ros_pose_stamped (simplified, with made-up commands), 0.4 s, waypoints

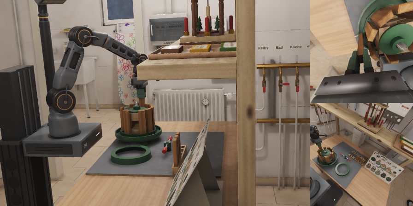R 379 297 223, 0 -1 -100, -3 -100 1, 13. Base. Camera 874 -1728 657, -20 95 -22, 98 19 -6
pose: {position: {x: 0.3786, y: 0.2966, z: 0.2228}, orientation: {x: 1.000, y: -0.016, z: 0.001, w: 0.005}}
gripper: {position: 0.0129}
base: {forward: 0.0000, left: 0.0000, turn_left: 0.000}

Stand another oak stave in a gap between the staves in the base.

pose: {position: {x: 0.3766, y: 0.2870, z: 0.2184}, orientation: {x: 1.000, y: 0.000, z: -0.001, w: 0.006}}
gripper: {position: 0.0069}
